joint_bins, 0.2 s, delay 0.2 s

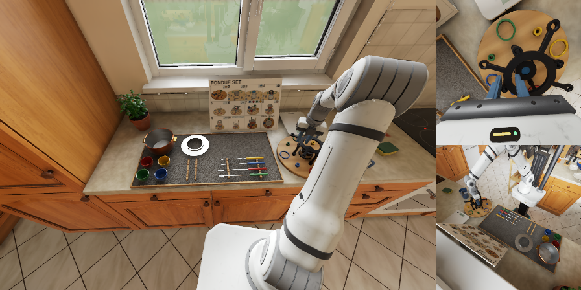R joints 19 34 96 -1 50 -6, 592 -187 109, 0 -1 -100, -23 -97 1, 28. Torso joints 558. Base. Camera 2 160 687, 66 9 -75, 13 -99 0

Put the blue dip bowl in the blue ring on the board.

128 127 128 128 130 128 66 128 128 128 128
